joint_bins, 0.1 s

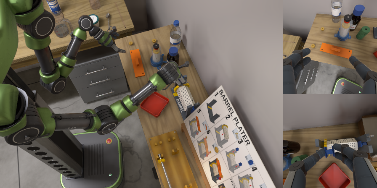R joints -26 33 77 33 -76 98, 686 115 198, 45 8 -89, 17 -98 0, 18, tips 0 -18 145, 12 16 147, -12 17 146. L joints 47 -18 143 47 -106 67, 379 383 216, 54 29 -79, 31 -94 -14, 92, tips 0 56 145, 12 -54 146, -12 -54 146. Torso joints 787. Base. Camera 492 -590 1356, -2 49 -87, 99 -9 -7

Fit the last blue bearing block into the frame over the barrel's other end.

126 129 122 127 133 129 6 128 128 128 128 128 128 128 128 128 128 128 128 128 128 128 188 128 128 128 128 128 128 128 128 128 128 128 128 128
